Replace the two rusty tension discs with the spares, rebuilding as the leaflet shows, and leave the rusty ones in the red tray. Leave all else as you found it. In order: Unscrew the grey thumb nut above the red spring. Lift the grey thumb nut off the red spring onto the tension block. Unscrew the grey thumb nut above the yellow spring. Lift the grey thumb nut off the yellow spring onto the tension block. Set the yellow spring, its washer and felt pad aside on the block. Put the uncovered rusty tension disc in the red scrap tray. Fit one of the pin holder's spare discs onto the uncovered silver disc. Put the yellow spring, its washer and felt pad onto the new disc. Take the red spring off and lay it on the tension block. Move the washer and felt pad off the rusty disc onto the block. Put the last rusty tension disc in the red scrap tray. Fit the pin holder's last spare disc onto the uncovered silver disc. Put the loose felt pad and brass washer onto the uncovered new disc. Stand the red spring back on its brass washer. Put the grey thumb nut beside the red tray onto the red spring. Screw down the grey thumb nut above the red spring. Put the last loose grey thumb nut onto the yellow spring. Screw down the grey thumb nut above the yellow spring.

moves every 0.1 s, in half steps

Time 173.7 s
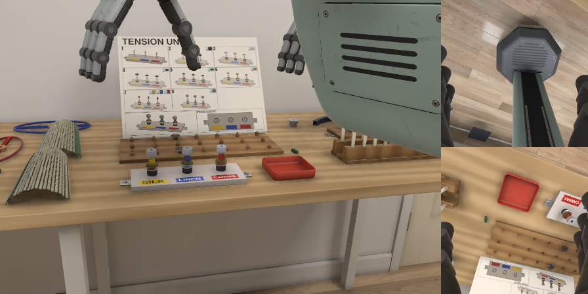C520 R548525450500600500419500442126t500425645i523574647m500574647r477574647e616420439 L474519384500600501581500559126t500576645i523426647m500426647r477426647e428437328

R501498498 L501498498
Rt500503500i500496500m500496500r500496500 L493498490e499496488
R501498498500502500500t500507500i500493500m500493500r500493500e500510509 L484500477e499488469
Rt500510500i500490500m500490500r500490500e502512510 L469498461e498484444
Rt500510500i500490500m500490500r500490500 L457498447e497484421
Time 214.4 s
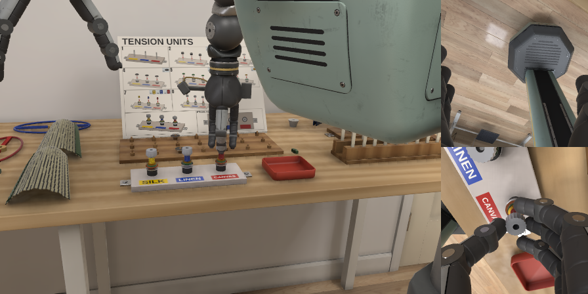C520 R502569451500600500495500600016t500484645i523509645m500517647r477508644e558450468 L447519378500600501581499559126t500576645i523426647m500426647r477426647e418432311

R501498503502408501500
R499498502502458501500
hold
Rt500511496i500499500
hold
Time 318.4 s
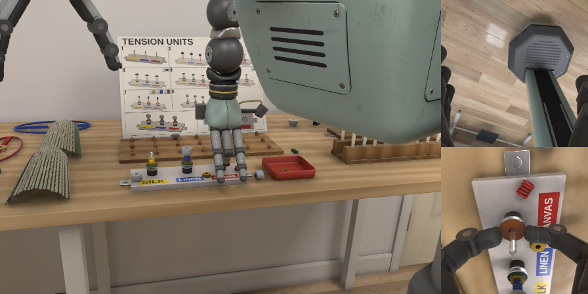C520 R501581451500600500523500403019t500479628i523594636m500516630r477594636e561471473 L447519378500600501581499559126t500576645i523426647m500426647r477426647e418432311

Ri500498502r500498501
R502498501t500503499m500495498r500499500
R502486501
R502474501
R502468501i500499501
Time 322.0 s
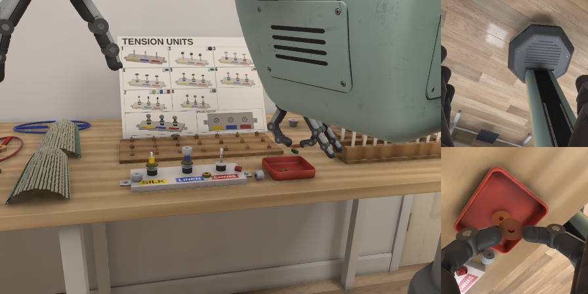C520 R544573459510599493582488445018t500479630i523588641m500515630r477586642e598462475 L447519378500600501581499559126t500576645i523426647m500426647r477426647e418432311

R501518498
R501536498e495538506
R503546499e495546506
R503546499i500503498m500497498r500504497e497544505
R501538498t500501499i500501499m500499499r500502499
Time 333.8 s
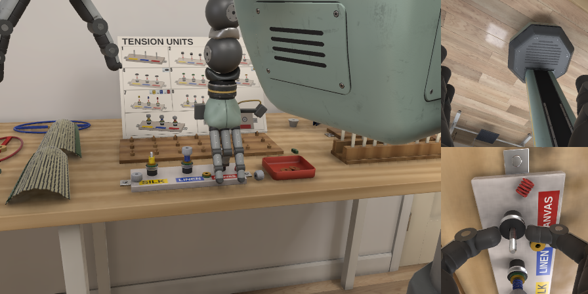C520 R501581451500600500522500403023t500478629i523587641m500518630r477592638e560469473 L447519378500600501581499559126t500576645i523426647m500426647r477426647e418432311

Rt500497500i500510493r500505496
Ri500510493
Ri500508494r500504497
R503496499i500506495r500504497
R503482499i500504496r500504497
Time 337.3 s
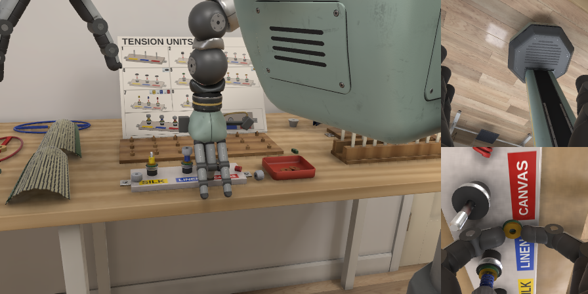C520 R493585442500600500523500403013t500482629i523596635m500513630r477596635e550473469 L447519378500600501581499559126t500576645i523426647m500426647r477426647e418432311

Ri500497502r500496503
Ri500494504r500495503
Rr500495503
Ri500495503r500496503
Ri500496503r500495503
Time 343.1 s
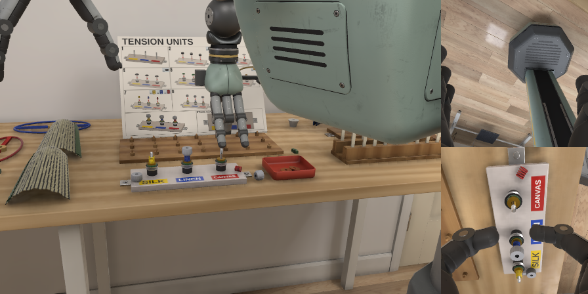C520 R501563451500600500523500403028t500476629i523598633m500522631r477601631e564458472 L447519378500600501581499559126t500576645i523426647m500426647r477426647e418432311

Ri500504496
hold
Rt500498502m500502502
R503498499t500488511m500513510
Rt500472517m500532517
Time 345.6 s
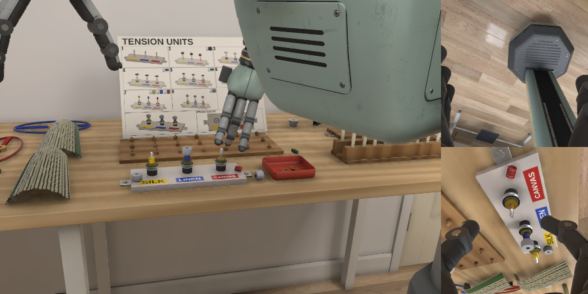C520 R506564450471596501493498400061t500454645i523602629m500533647r477600632e590466477 L447519378500600501581499559126t500576645i523426647m500426647r477426647e418432311

R515500496501522521500t500509500m500488500
R514500498502522519500t500509500m500495500
R514500498502520519500t500510500m500495500
R513502495502518519500t500511500m500497500e542520495
R513502495503518517500t500512500m500497500e536516493
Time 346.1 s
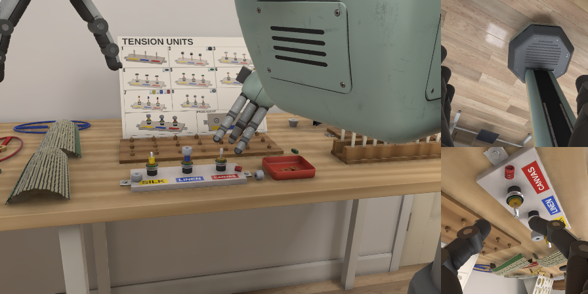C520 R510564450455589510474497403037t500467645i523602629m500522647r477600632e604472475 L447519378500600501581499559126t500576645i523426647m500426647r477426647e418431311

R511502496504516515500t500502499m500497499
R508504497505512513500t500506498i500498502m500489497r500501499
R508508497504510511500t500503500i500501500m500499500r500503497
R508512497503508508500t500504500m500502501
R505514498501506507500t500503501
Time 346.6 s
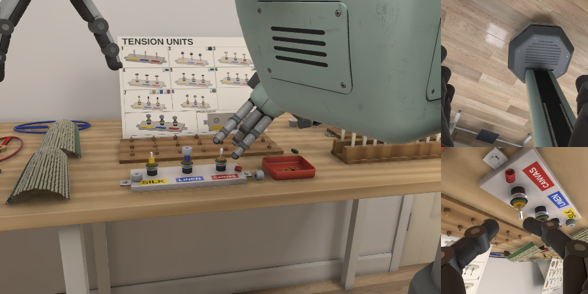C520 R512566450447583518463497407025t500475644i523603629m500518646r477599632e611478474 L447519378500600501581499559126t500576645i523426647m500426647r477426647e418432311

R503514499500504504500t500502499i500499501m500498499r500503497
R503516499t500507498i500495504m500488496r500500499
R501518498502502501500t500502500i500499500m500501500r500504496
R501516498i500501499r500504496
R501512498500500500500r500504497
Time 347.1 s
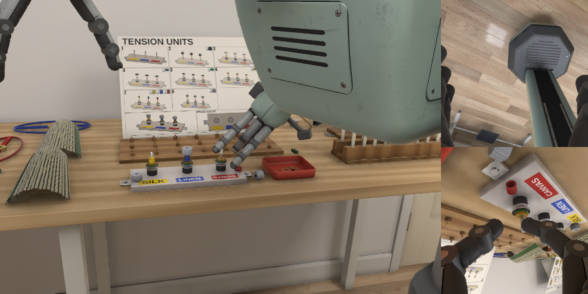C520 R512571450446582520461497408020t500479644i523601630m500517646r477598633e612482474 L447519378500600501581499559126t500576645i523426647m500426647r477426647e418432311

R501510498t500499501m500504501r500504496
R501508498
R501506498r500503497
hold
R501500498
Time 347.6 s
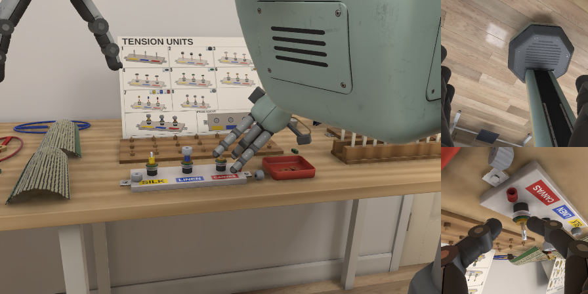C520 R512573450446582520461496408025t500478645i523603629m500520646r477602629e612483473 L447519378500600501581499559126t500576645i523426647m500426647r477426647e418432311

hold
hold
R502514496
R502528496
R504530497
R503524499
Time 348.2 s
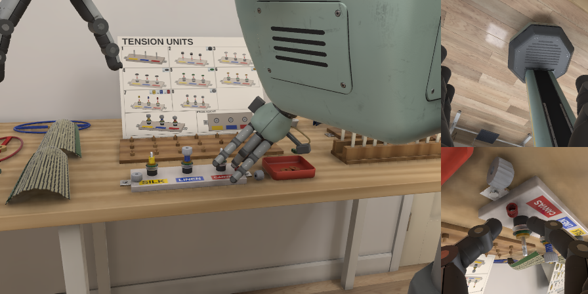C520 R512579449446582520461496408025t500478645i523603629m500520646r477602629e612487473 L447519378500600501581499559126t500576645i523426647m500426647r477426647e418432311

R503520499e496508500
R501514498t500502500m500499500
R501508498t500505500m500495500
R501502498500498500500t500505500
Rt500505500
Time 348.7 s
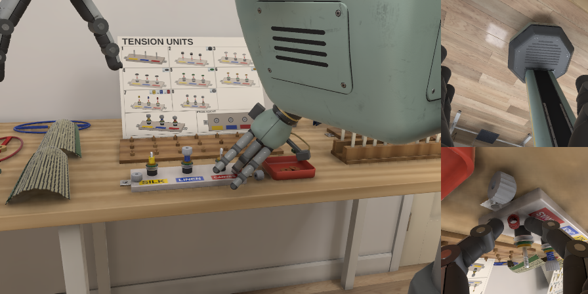C520 R512581449446582520462497408020t500480646i523603629m500517647r477602629e612488473 L447519378500600501581499559126t500576645i523426647m500426647r477426647e418432311

R500500500500500500500t500506499m500495500
Rt500507499m500495500
Rm500495500
Rt500506499m500495500
Rt500507499
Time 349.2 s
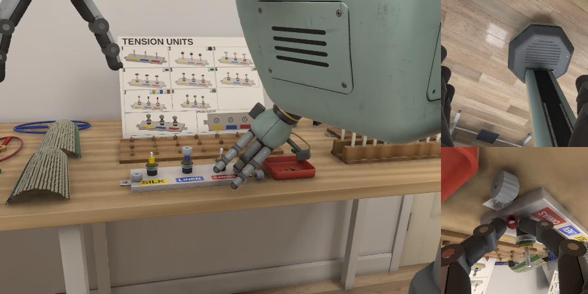C520 R512581450446582520461497408011t500483646i523603629m500511647r477602629e612488473 L448519378500600501581499559126t500576645i523426647m500426647r477426647e418432311

Rt500505498i500499501m500496498r500500501
R498502495t500508497i500495504m500491496r500496504
Rt500509497i500494505m500490496r500494505
Ri500494505m500492497r500492506
Ri500494505m500495498r500493505
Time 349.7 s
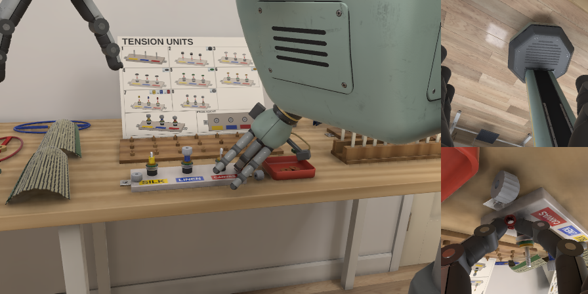C520 R512581450446582520461497408006t500483645i523597634m500507645r477595635e612488473 L448519378500600501581500559126t500576645i523426647m500426647r477426647e418432311

Ri500494505r500493505
Ri500493505r500493504
Rt500509497i500493504r500493504
Ri500494504r500493504
R498502495t500508497i500494503m500496499r500493504
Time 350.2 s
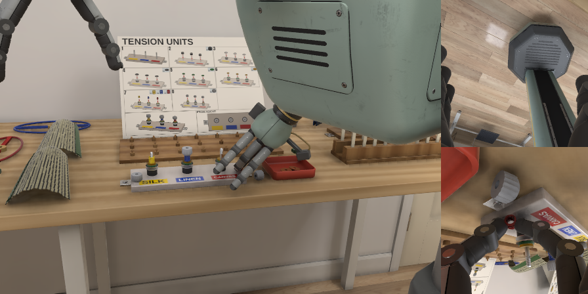C520 R512581450446582520461497408006t500483645i523587641m500508645r477585641e612488473 L448519378500600501581500559126t500576645i523426647m500426647r477426647e418432311

R498504495i500495503m500497499
R498506495i500498501
R498508495t500507498i500498501r500501500
Ri500499500m500497499r500502499
Ri500501499r500502499
Rr500502499
Rr500502499
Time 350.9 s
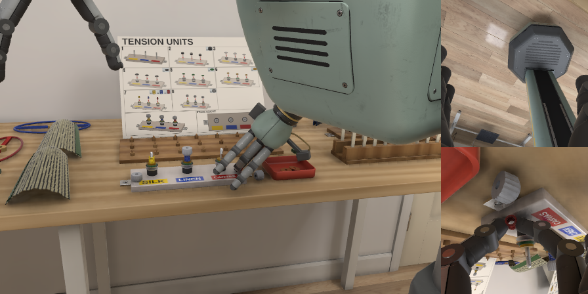C520 R512581450446581521461498408007t500484645i523584642m500509646r477585642e612488473 L448519378500600501581499559126t500576645i523426647m500426647r477426647e418432311

Ri500502499
R498504495r500501499
R498500495
R500498496
R499496497
R499496497
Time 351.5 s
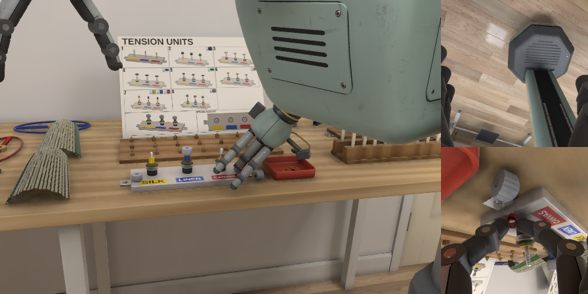C520 R512581450446582520461497408005t500486645i523586641m500509646r477585641e612488473 L447519378500600501581500559126t500576645i523426647m500426647r477426647e418432311

R499494497
R501494498
R501494498m500495498r500501500
R503494499t500502499i500502499m500497499r500502499
Rt500501500i500503498r500503498
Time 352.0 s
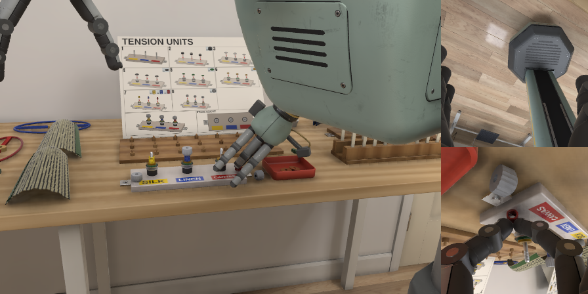C520 R512580450446582520461497408000t500489644i523586641m500506645r477587641e612487473 L447519378500600501581499559126t500576645i523426647m500426647r477426647e418432311

Ri500504498r500503498
R501500498i500503498m500499500
Rr500502499
Rt500501500i500501499m500498500
R501500498
hold
Rt500502500m500498499
hold
Rt500501500i500501499r500501499
Ri500503498m500499500r500503498
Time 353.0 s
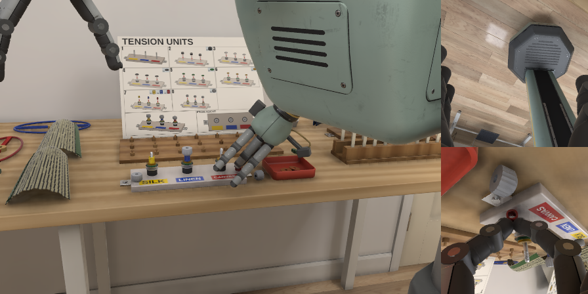C520 R512580450446582520461497408000t500490644i523590638m500506645r477590638e612487473 L447519378500600501581499559126t500576645i523426647m500426647r477426647e418432311

R501492498i500501499r500501499
R501478498i500499501m500499500r500499501
R501470498t500498500i500501499m500503500r500501499
R501468498t500494500i500506496m500507500r500506496
R501476498t500490501i500508494m500511501r500509494
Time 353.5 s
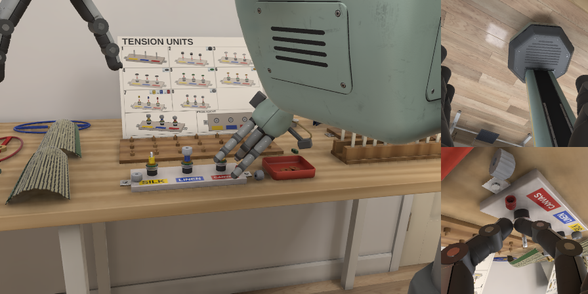C520 R512574450446582520461496408002t500488644i523593636m500508646r477593637e613484473 L447519378500600501581499559126t500576645i523426647m500426647r477426647e418432311

R500488500t500490501i500507495m500511501r500508494
Ri500506496r500505496
Rt500496500i500504497r500503497
Rm500502500
Rt500496501m500504501
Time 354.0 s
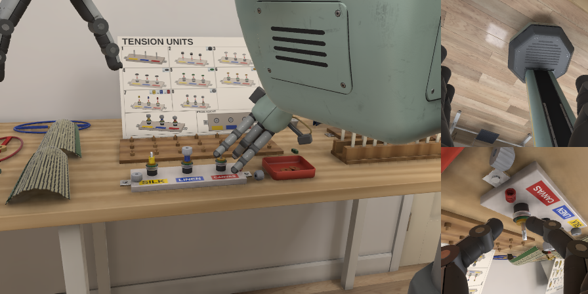C520 R512573450446582520461496408023t500479645i523602630m500519647r477600631e613483473 L447519378500600501581499559126t500576645i523426647m500426647r477426647e418432311

Rt500484505m500516504r500503497
Rt500465505m500535504
Rt500457501i500501499m500546500
Rt500461496m500539496
hold
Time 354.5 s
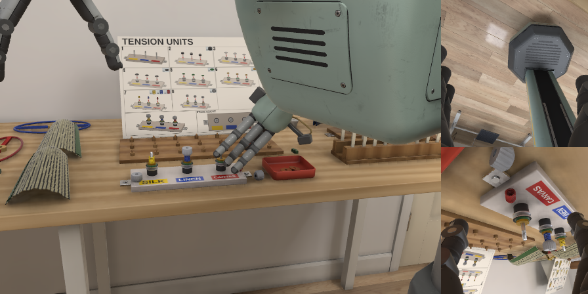C520 R512573450446582520461496408115t500435648i523602630m500568649r477600632e613483473 L447519378500600501581499559126t500576645i523426647m500426647r477426647e418432311

Rt500484495
Rt500491497
hold
Rt500502499m500497499r500503497
Rt500507500m500494500
